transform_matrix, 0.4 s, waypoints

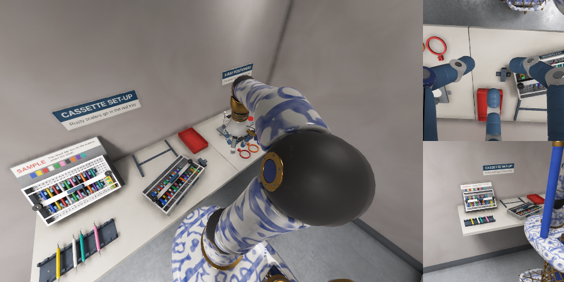R 255 -237 297, 0 -2 -100, 49 87 -1, 46, tips 0 -33 146, 26 15 146, -26 15 146. Base. Camera 3 99 734, 55 -45 -71, -64 -77 0
matrix: -0.873 0.487 0.005 0.255 0.487 0.873 -0.020 -0.237 -0.014 -0.015 -1.000 0.297; gripper: 0.046; thumb: 0.000 -0.033 0.146; index: 0.026 0.015 0.146; middle: -0.026 0.015 0.146
base: 0.000 0.000 0.000

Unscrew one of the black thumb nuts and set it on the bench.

matrix: -0.549 0.836 0.014 0.309 0.836 0.549 -0.023 -0.199 -0.027 -0.001 -1.000 0.279; gripper: 0.024; thumb: 0.000 -0.020 0.143; index: 0.010 0.007 0.142; middle: -0.011 0.007 0.142
